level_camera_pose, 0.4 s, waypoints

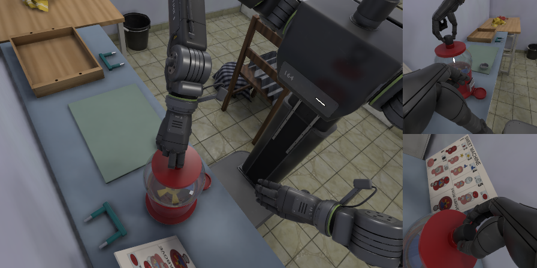R 20 465 269, 1 100 1, -15 1 -99, 25, tips 12 20 104, 21 58 105, 5 58 105, -8 34 51, -18 33 46. L 266 487 213, 12 82 56, 97 0 -22, 81, tips 13 10 103, 18 -89 104, 3 -90 105, -11 -90 102, -24 -88 86. Base. Camera 1528, 13 80 58, 99 -16 0
R505616317501600501485501401025t500500500i500500500m500500500r500500500l500500500 L566622303512582556597500478081t500500500i500500500m500500500r500500500l500500500 B500500500

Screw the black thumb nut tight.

R505616317500600500414500450011t503511498i498495499m500494498r500501497l500501498 L566622303512582556598500478081
